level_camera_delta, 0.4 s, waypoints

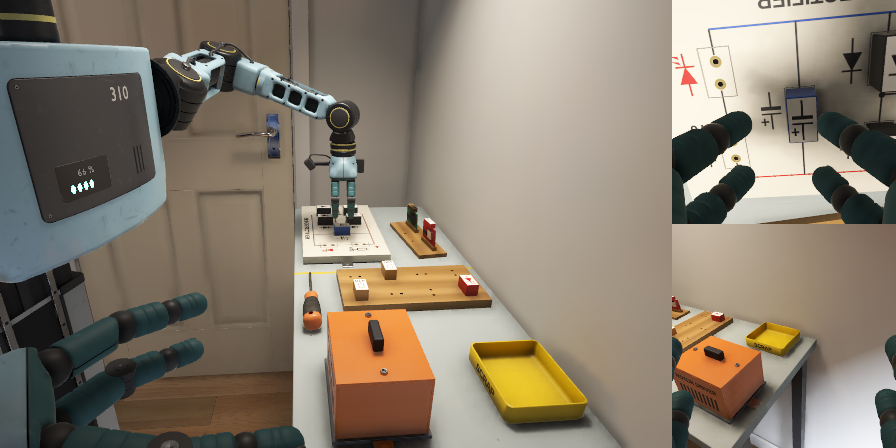R -65 178 185, 81 17 56, 57 2 -82, 112, tips 19 -66 131, 19 66 131, -19 66 131, -19 -66 131. L 22 343 951, 2 100 -2, 1 2 100, 36, tips 19 26 130, 19 -26 131, -19 -26 131, -19 26 131. Base. Camera 435, 0 37 93, 100 -1 0

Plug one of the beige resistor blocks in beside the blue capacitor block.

R500500500 L512468394501567501512t500506500i500494500m500494500r500506500 B500501500
